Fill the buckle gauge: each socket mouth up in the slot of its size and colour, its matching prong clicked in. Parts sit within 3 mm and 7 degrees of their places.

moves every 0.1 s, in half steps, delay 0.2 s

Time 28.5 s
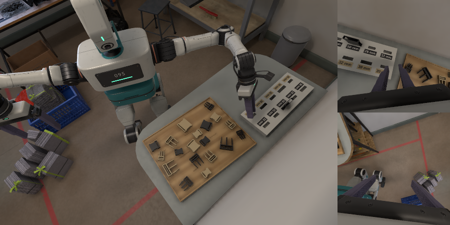C560 R353653323500600500403500477128e300620365 L574689349523590462453476415035e556654445

L418502463512486533500
L418502463512486533500e502460444
L415502464510488533500
L418500463508486532500
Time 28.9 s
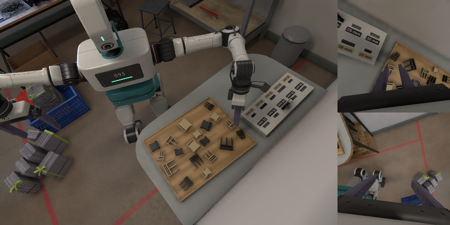C560 R353653323500600500403500477128e300620365 L555690341504596471469474409035e558646432

L417506465510486533500
L418506463509486534500
L418504463509488534500
L418504463510488533500
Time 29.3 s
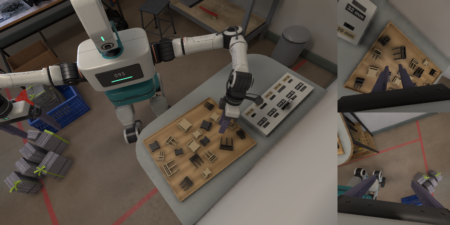C560 R353653323500600500403500477128e300620365 L537690333483596479485476404035e557639421

L415506464510486533500
L417508465510486533500e491498455
L418508463510486533500e490500457
L418508463510486533500e490504461
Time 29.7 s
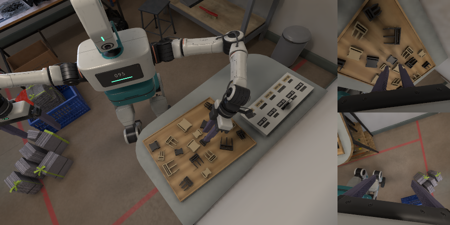C560 R353653323500600500403500477128e300620365 L519691325461591484500483401035e556637410

L421510466510486533500e491512464
L432512471507488529500e492516466
L447514476505490524500e494516474
L463514484504492517500
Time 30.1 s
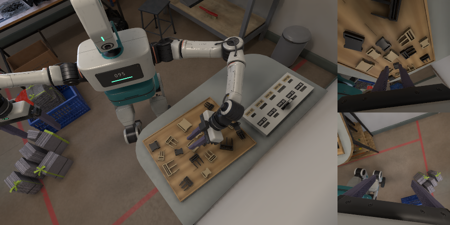C560 R353653323500600500403500477128e300620365 L501694318442580487514494401035e553638401

L478514491504496510500
L489508495502498505500
hold
hold
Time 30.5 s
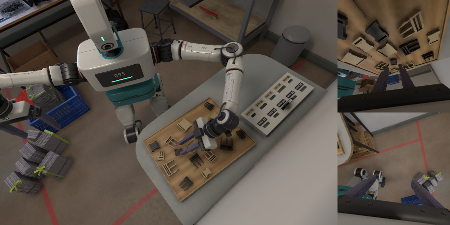C560 R353653323500600500403500477128e300620365 L492696314433573486520499402035e552641396

hold
L501510498
L501520498
L500524500
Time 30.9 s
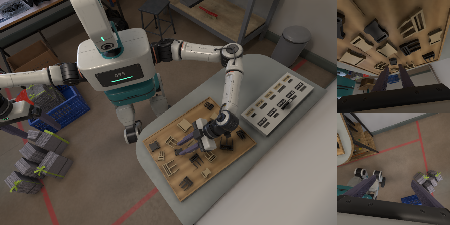C560 R353653323500600500403500477128e300620365 L491697314432572486520500402035e552641396

L500522500
L500518500
L500510500
hold
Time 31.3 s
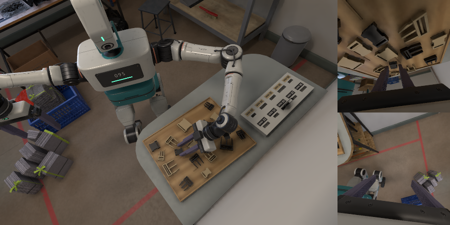C560 R353653323500600500403500477128e300620365 L491702313432572486520500402035e552643396

hold
L502500501500500500465
hold
L500500500
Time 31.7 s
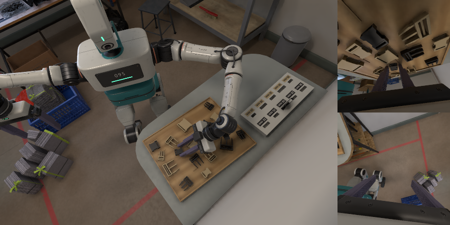C560 R353653323500600500403500477128e300620365 L491703313432572486520500402035e552644396

hold
hold
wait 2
L500492500
L500484500
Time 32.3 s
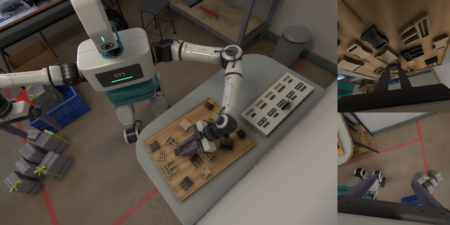C560 R353653323500600500403500477128e300620365 L492703313432572486520500402027e552644396

L500480500
L500480500
L500486500
hold
